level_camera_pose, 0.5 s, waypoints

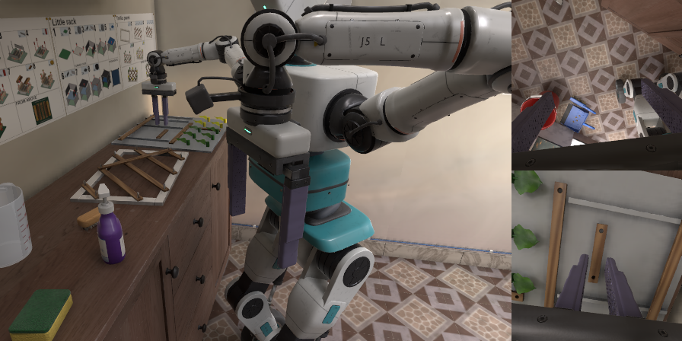R -381 463 1458, 0 100 0, -100 0 10, 25. L 17 291 429, 0 100 0, -50 0 87, 128. Base. Camera 529, 2 42 91, 100 -4 0
R405616615500600500400500510025 L504573357500600500450500587128 B500500500

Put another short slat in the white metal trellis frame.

R404627615500600500401500510025
